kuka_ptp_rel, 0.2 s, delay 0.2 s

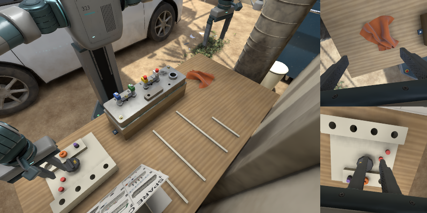R joints 86 70 -89 95 89 -87 26, 568 -512 916, 0 1 -100, -1 -100 -1, 29. L joints 101 68 -90 105 97 -99 27, 544 447 1040, 0 0 -100, -18 -98 0, 128. Torso joints 692. Base. Camera 918 -356 1482, -43 43 -79, 70 72 1

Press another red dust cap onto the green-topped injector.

R: PTP_REL {A1 -3.37, A2 -0.74, A3 -0.35, A4 -1.80, A5 -0.68, A6 3.74, A7 -1.30}
